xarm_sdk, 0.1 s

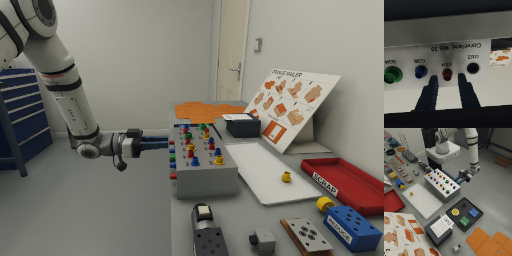R 557 -263 856, -1 -100 0, 100 -1 -1, 30. Base. Camera -20 -276 1114, 93 -12 -34, -13 -99 1
arm.set_servo_cartesian([556.7, -263.2, 856.4, -122.8, 89.5, 146.8])
arm.set_gripper_position(229)
base.move(0.0, 0.0, 0.0)

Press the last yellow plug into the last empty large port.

arm.set_servo_cartesian([559.2, -263.4, 893.4, -196.8, 83.4, 76.9])
base.move(0.1, 0.0, 0.0)
